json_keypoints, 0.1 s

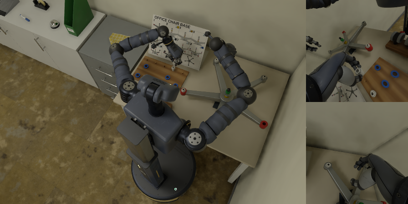R 624 -39 1056, 0 0 -100, 94 -34 0, 35, tips 15 22 124, 24 72 126, 7 72 126, -10 40 66, -21 39 60. L 464 221 966, 0 0 -100, 9 100 0, 19, tips 15 -29 124, 25 -63 126, 7 -63 125, -10 -43 56, -22 -42 51. Base. Camera -282 -424 2300, 29 37 -88, 65 -75 -11
{"right": {"points": [625.0, -38.9, 1176.1, 598.7, -29.4, 1056.3, 650.3, -48.3, 1056.0], "thumb": [15.1, 22.0, 124.3], "index": [24.0, 71.9, 125.6], "middle": [6.6, 72.2, 125.6], "ring": [-10.1, 40.2, 65.7], "little": [-21.3, 38.9, 59.7]}, "left": {"points": [464.2, 221.6, 1086.0, 465.3, 240.7, 966.0, 461.9, 201.9, 966.1], "thumb": [14.9, -29.0, 124.0], "index": [24.5, -63.1, 126.0], "middle": [6.5, -62.9, 124.9], "ring": [-10.1, -43.1, 55.9], "little": [-21.7, -41.6, 51.3]}, "base": [0.0, 0.0, 0.000]}

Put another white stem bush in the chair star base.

{"right": {"points": [620.1, -39.1, 1179.0, 594.5, -29.6, 1059.0, 646.1, -48.4, 1059.1], "thumb": [15.2, 21.2, 124.3], "middle": [6.6, 72.0, 125.6], "ring": [-10.1, 40.2, 65.3], "little": [-21.0, 38.9, 59.8]}, "left": {"points": [459.8, 221.5, 1088.1, 460.9, 233.3, 968.1, 458.8, 209.0, 968.2], "thumb": [16.7, -47.4, 118.5], "index": [21.9, -52.9, 122.8], "middle": [6.2, -55.0, 121.8], "ring": [-10.2, -43.4, 55.7], "little": [-21.3, -41.6, 51.3]}, "base": [-36.4, 0.2, -0.012]}
